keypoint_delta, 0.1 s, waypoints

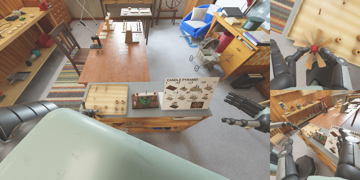R 401 389 170, -77 27 58, 63 14 77, 126, tips 0 -75 145, 23 74 147, 0 74 147, -23 74 147. L -350 757 296, -13 87 47, 95 -2 30, 29, tips 0 24 145, 23 -102 129, 0 -22 147, -23 -100 131. Base. Head 22 56. Camera 835, 0 83 56, 100 0 0

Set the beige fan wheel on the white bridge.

R500500501500500499500500499 L498512501496500497504500499t500500500i500500500m500500500r500497497 B500500499 E500499
